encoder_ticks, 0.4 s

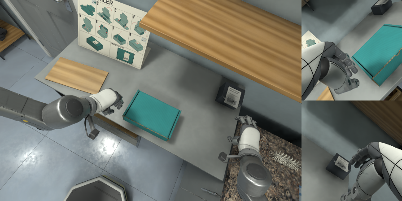R joints 79 74 -106 88 -4 -23 118, 801 -403 163, 47 0 -88, 88 0 47, 75, tips 11 5 134, 25 96 135, 7 96 135, -11 97 131. L joints 118 50 -135 122 29 -37 121, 630 93 165, 9 -3 -100, -96 25 -10, 13, tips 16 -36 134, 25 -65 135, 6 -65 135, -12 -66 132. Torso joints 772. Base. Camera 483 -74 738, 40 8 -91, 45 -89 12
2944,2889,846,3046,2005,1786,3385,75,11,5,134,25,96,135,7,96,135,-11,97,131,3392,2617,508,3439,2377,1629,3423,13,16,-36,134,25,-65,135,6,-65,135,-12,-66,132,772,0,0,2048

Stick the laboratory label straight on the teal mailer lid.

2947,2894,844,3057,2005,1780,3385,75,11,5,134,25,97,135,7,97,135,-11,97,131,3394,2621,508,3446,2374,1625,3425,13,16,-36,135,24,-65,136,6,-65,135,-12,-66,132,772,67,-36,2056
